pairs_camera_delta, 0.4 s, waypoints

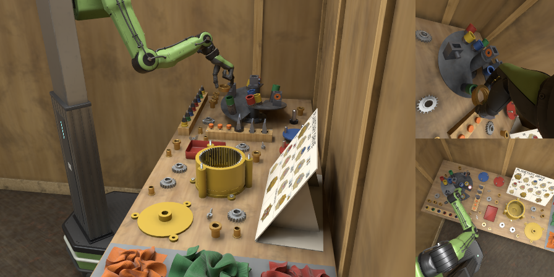R 74 -242 1821, 1 98 17, 95 -6 32, 32, tips 15 14 124, 16 79 125, 6 44 63, -10 42 56. Base. Camera 782, -2 -90 -44

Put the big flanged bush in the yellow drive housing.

position x=+15 y=+5 z=-39 rotation rx=-0.5 ry=+8.5 rz=+3.7 grip=-15 thumb thumb_x=+2 thumb_y=+26 thumb_z=-6 index index_x=+2 index_y=-27 index_z=-6 middle middle_x=+0 middle_y=+0 middle_z=+0 ring ring_x=+0 ring_y=-1 ring_z=+0 | base forward=+0 left=+0 turn_left=+0.0
